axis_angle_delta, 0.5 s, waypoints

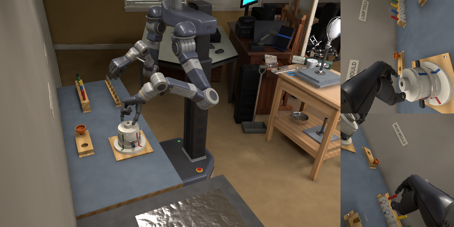R 424 3 191, 51 -15 -85, 77 51 38, 11, tips 15 28 125, 15 65 126, 7 44 74, -10 40 66, -21 39 59. L 451 405 150, 43 33 -84, -62 78 -1, 31, tips 15 -15 124, 15 -78 125, 6 -43 72, -10 -41 61, -22 -39 56. Base. Camera 684 1518 885, -32 -79 -53, -93 38 -1

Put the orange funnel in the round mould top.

right position: 0.0 0.0 0.0; gripper: 1.1; thumb: 0.0 0.0 0.0; index: 0.0 0.0 0.0; middle: 0.0 0.0 0.0; ring: 0.0 0.0 0.0; little: 0.0 0.0 0.0
left position: 7.1 -5.5 1.5; rotation: 0.12 -0.05 -0.99 4.8; gripper: 4.4; thumb: -0.1 0.8 0.0; index: 0.0 -0.9 0.0; middle: 0.0 -0.1 0.2; ring: 0.0 0.0 0.4; little: 0.1 0.0 0.3
base: 0.0 0.0 0.0
